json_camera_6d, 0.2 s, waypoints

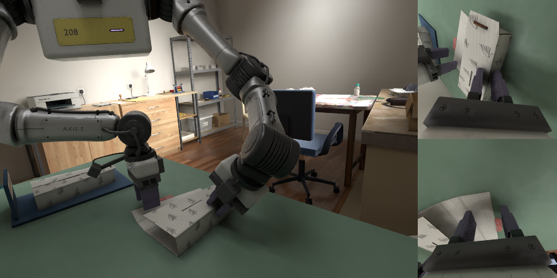R -147 142 598, 10 97 24, -49 -16 86, 50. L 23 133 518, -45 66 61, 64 71 -29, 19. Base. Camera 316, -8 -96 -27
{"right": {"position": [-0.147, 0.142, 0.598], "rotation": [-0.863, 0.205, -0.461, -0.494, -0.155, 0.856], "gripper": 0.050}, "left": {"position": [0.023, 0.133, 0.518], "rotation": [0.621, -0.259, 0.740, 0.643, 0.708, -0.292], "gripper": 0.019}, "base": [0.000, 0.000, 0.000]}

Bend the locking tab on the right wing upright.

{"right": {"position": [-0.127, 0.132, 0.613], "rotation": [-0.859, 0.206, -0.468, -0.501, -0.154, 0.852], "gripper": 0.050}, "left": {"position": [0.021, 0.138, 0.523], "rotation": [0.621, -0.259, 0.740, 0.647, 0.702, -0.297], "gripper": 0.018}, "base": [0.000, 0.000, 0.000]}
